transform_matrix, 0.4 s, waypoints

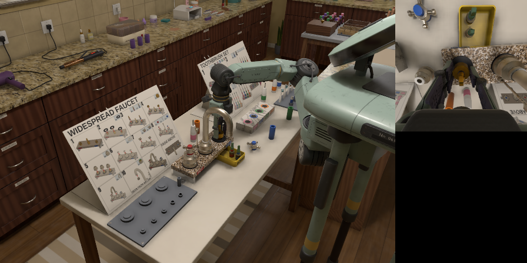R 592 109 942, 0 0 -100, -20 98 0, 34. Base. Camera -210 918 1664, 64 -55 -54, -65 -76 0
matrix: -0.980 -0.201 0.002 0.592 -0.201 0.980 0.002 0.109 -0.002 0.002 -1.000 0.942; gripper: 0.034
base: 0.000 0.000 0.000

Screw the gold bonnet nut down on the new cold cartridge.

matrix: -0.804 0.595 0.003 0.592 0.595 0.804 0.000 0.110 -0.003 0.002 -1.000 0.942; gripper: 0.024
